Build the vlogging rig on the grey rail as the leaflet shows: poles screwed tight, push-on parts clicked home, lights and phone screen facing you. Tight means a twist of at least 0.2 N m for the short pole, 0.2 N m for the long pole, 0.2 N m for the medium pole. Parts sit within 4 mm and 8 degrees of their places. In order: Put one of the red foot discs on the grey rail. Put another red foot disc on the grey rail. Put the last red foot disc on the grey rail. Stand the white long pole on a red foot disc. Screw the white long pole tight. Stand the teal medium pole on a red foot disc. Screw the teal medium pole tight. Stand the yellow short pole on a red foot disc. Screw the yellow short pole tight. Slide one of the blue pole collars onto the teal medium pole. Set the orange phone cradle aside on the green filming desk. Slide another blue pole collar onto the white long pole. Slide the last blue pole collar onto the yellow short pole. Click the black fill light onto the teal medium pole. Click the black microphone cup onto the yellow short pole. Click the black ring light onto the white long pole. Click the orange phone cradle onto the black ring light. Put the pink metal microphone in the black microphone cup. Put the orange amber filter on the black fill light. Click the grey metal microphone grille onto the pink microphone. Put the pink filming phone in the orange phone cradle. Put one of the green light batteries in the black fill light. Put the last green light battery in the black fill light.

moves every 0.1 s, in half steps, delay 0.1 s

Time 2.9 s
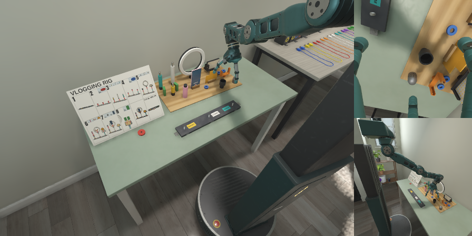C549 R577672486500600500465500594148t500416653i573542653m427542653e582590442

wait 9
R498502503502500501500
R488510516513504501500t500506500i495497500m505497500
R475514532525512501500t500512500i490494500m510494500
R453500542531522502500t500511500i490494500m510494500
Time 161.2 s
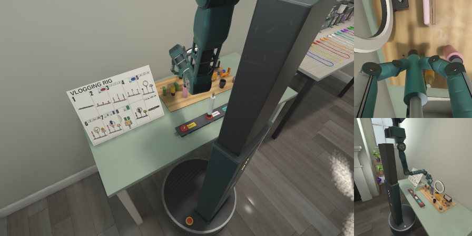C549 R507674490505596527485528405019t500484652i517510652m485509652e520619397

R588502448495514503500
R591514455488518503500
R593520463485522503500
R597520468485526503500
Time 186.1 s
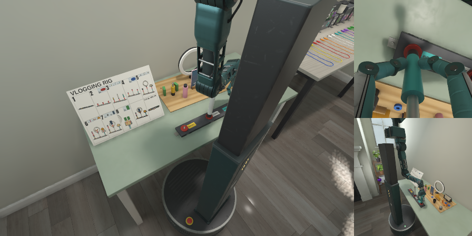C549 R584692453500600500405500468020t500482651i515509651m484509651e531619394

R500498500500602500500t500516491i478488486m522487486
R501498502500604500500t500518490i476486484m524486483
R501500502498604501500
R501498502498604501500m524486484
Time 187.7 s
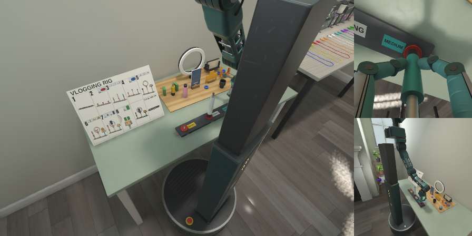C549 R584692454500600499593500536019t500482650i515509650m484509651e558606418

R500500500500604500500
R500498500502602499500
R499498498502602499500
R499500498502602499500
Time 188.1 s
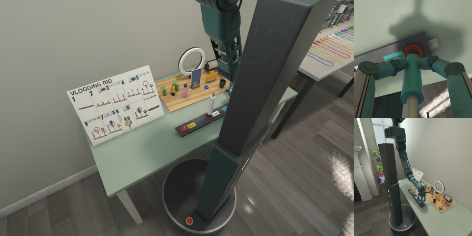C549 R585692453500600500587500451019t500482650i515509650m484509651e550614404

R500500500500602500500
R500498500500604500500
R499498498502602499500
R499500498502602499500t500517491i477487485m523487485
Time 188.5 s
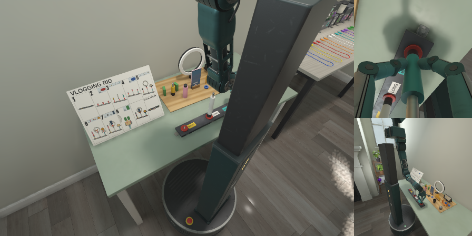C549 R585692453500600499527500404019t500482650i515509650m484509651e538618396

R500500500500598500500t500508496i488494494m512493494
R499500498499588498500t500499500i500500501m500500501
R500500500499576498500i501500500m499500500
R498500501500544500500t500499500i501501500m499501500
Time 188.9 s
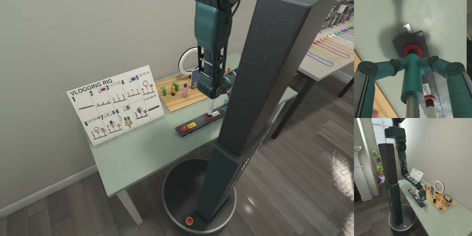C549 R585692453500600500465500406021t500480651i515509651m484509651e532619392

Rt500498500i502501499m499501499
R500500500500502500500t500497500i502501499m498501499
R500500500i502501500m497501500
Rt500499500i502501500m498501500
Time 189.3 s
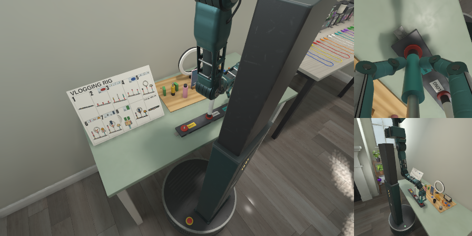C549 R585692453500600500447500415026t500478651i518510651m481511651e531619392

R499500498500500500500t500498501i503502501m497501501
R500500500t500497501i504502501m497502501
R500500500500478500500t500497501i504502501m497502501
R500500500500444500500t500497501
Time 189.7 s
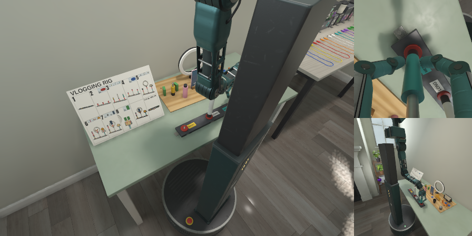C549 R584692453500600500447500415032t500476651i521512651m479512652e531619392

R500500500500422500500i502501501
R500500500500410500500
R502500499500402500500
R503498501500398500500
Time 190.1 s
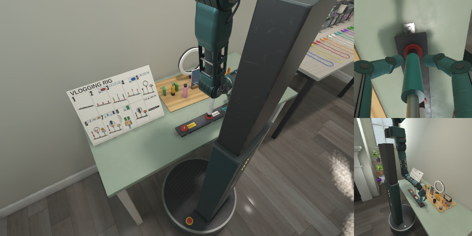C549 R584692453500600499498499400038t500473652i524514652m477513652e535619394

R502498503501396502500
R501500502501396502500
R502500499500398500500
R502500499500398500500
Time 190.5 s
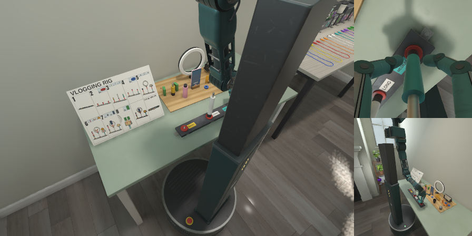C549 R584692454500600500569500427038t500473652i524514652m477513652e546615402

R500498500498396501500
R498498501498396501500
R499500503500398500500
R501500502500398500500
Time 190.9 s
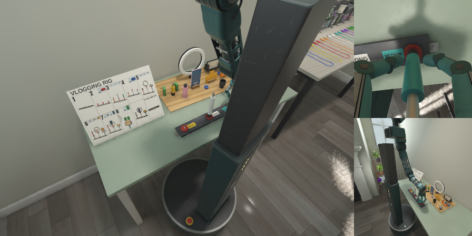C549 R584692453500600500600500497038t500473652i524514652m477513652e556609412

R500498500500398500500
R498498501500398500500
R498500501499396498500
R498500501499398498500
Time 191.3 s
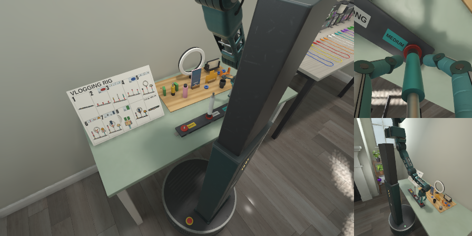C549 R585692453500600501573500568038t500473652i524514652m477513652e558604421

R498500501500398500500
R500498500500398500500
R499498498499398498500
R499500498499396498500
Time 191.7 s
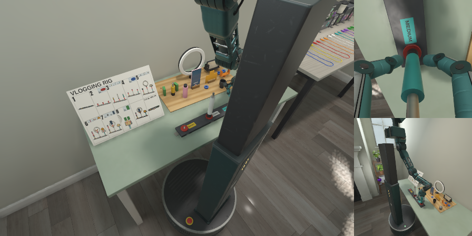C549 R585692454500600501504499600038t500473652i524514652m477513652e551607422

R499500498500398500500
R499500498500398500500
R499500498500398500500
R499500498500398500500
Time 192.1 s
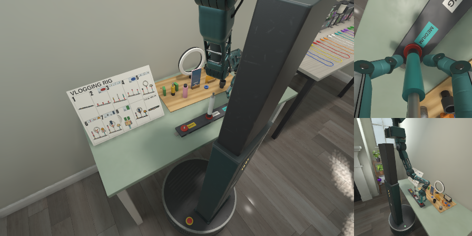C549 R585691454500600500432500573038t500473652i524514652m477513652e541614412

R499500498500398500500t500503500i497498500m502499500
R499500498502398499500t500509500i492496500m507496500
R500500500502398499500t500504500i497498500m503498500
R500500500502406499500t500509497i488493495m511493496
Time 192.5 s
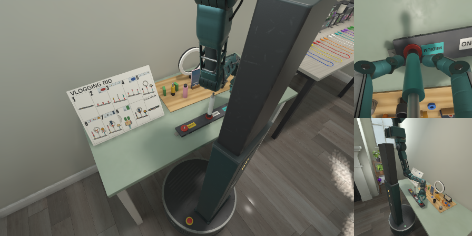C549 R584691453499600500400499505032t500476652i521512653m479512652e534618400

R500500500500414500500t500502500i498499500m501499500
R500500500500440500500m502499501
R502500499502476499500t500509496i489494495m510494495
R499502498500520500500t500520489i475485483m524486484
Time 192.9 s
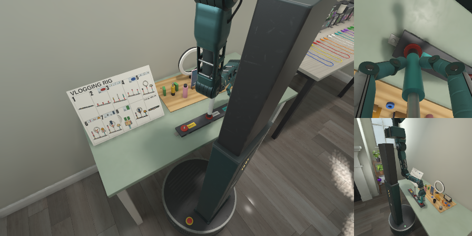C549 R584691454500600500416500447024t500480652i518510652m483510652e531619393

R499502498500560500500t500528482i466480472m534481472
R500500500500584500500i467481474m533481474
R500498500500598500500t500526484i468482475
R500498500500606500500
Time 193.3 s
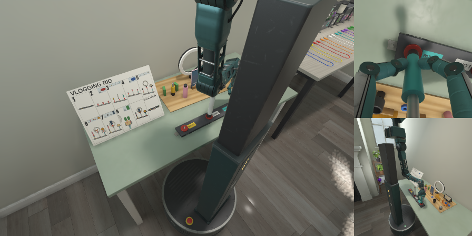C549 R584692453500600500402500480019t500483651i515509651m484509651e532619396

R498498501500608500500
R498498501497608499500
R501498502498608501500
R501498502500608500500
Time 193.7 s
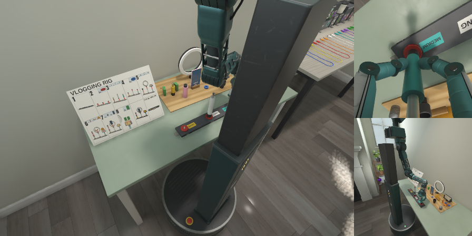C549 R584692453500600500418500557019t500483651i515509651m484509651e538616408

R501498502500608500500
R501498502500608500500
R501498502501606502500
R501498502501608502500
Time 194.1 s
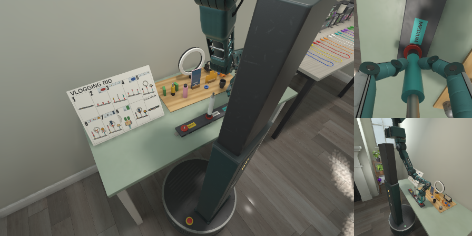C549 R584692453501600500485500599019t500483651i515509651m484509651e548609420

R501498502501608502500
R501498502500608500500
R501498502500608500500
R502498499500608500500
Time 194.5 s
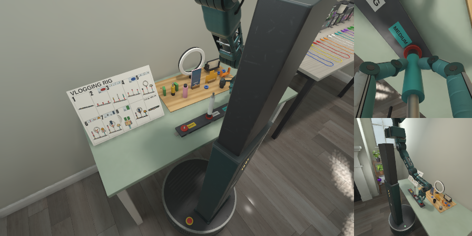C549 R584692453501600500562500579019t500483651i515509651m484509651e557604423

R502498499503608501500
R502498499502608499500
R502498499500608500500
R500498500500608500500
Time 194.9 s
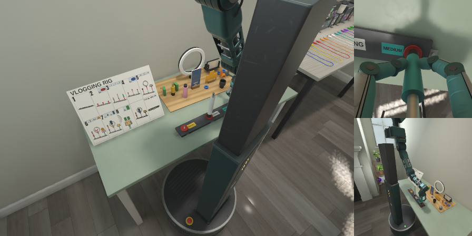C549 R584692453501600500600499500019t500482651i515509651m485509651e556609412

R500498500502610499500
R500498500502610499500
R502498499500612500500
R500498500502598499500
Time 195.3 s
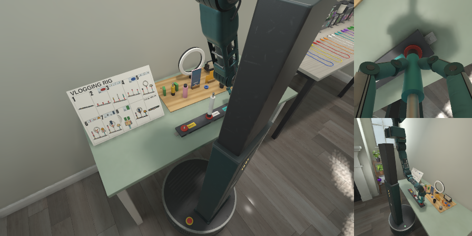C549 R584692453500600499576499435019t500482651i515509651m485509651e548615403

R499498498502556499500
R500500500500520500500
hold
hold
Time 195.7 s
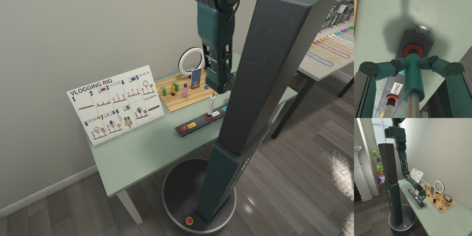C549 R584692454500600500540500408019t500483651i515509651m484509651e542617398

hold
hold
R499500498
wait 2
Rt500517491i478488486m523487485
Rt500504498i494497497m506497497
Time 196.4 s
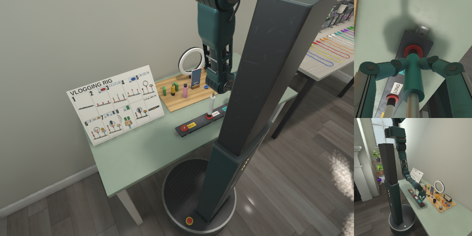C549 R584692454500600500540500408019t500483651i515509651m484509651e541617398

Rt500499500i501500500m499500500
Rt500499500
Rt500499500i501501500m499501500
R499500498t500498500i501501500m498501500
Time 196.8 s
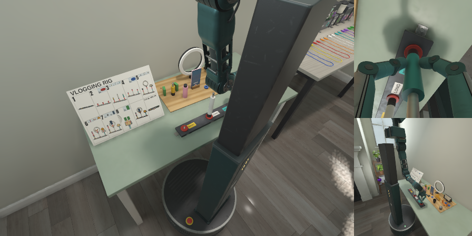C549 R584691453500600500539500408024t500480651i517510651m483510651e541617398

Rt500497500i502501500m497502500
Rm498501500
hold
Rt500499500i502501500m499501500
Rt500498501i503502501m498501501
Rt500498501m498501501
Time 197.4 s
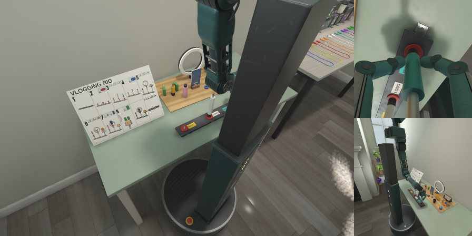C549 R584691453500600500539500408032t500476652i521512652m479512652e541617398

Rt500498501m498501501
Rt500498500
Ri501501500
Rt500499500
hold
hold
R501500502
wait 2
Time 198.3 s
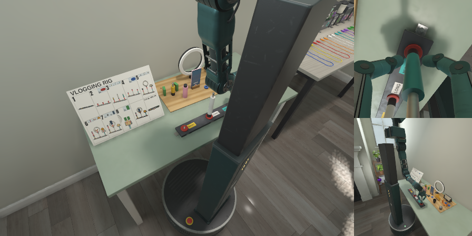C549 R584691453500600500539500408036t500474652i523513652m478513652e541617398

R499478498
R499456498
R500448500
R500446500
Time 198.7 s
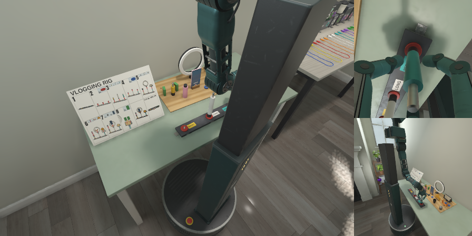C549 R584687453500600500539500408036t500474652i523513652m478513652e540618397

R500444500500500500500
R500444500
R500446500
R498448501t500497500i503502500m497502500
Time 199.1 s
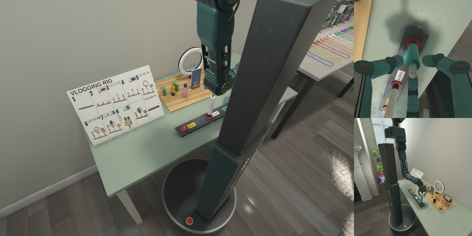C549 R584674453500600500539500408036t500474652i523513652m478513652e539618396

R486452507500496500500t500496500m496502500
R469458514498492501500
R442472525497486502500
R419486533497482499500
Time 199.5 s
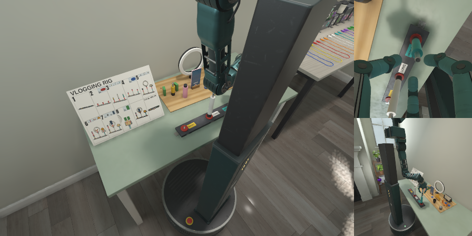C549 R581664455500600500542500409042t500470652i525515652m475515652e539618397

R403498535498480501500
R397504534498478501500
R396508532498478501500
R397510529499478503500
